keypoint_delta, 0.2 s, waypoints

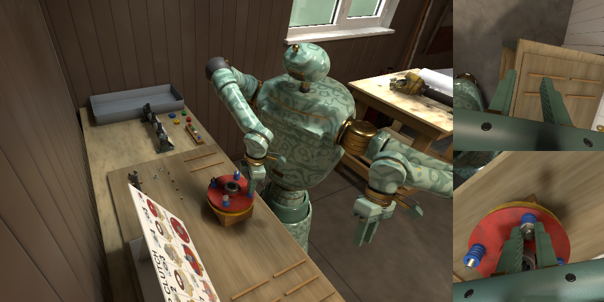R 121 666 664, 0 100 0, 14 0 -99, 16. L 404 612 427, -10 94 -33, -88 -24 -42, 32. Base. Camera 832, 3 61 79, 100 -5 0

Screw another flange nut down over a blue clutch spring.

R499495500499500512503500488 L500500500500500499500500499 B500500500
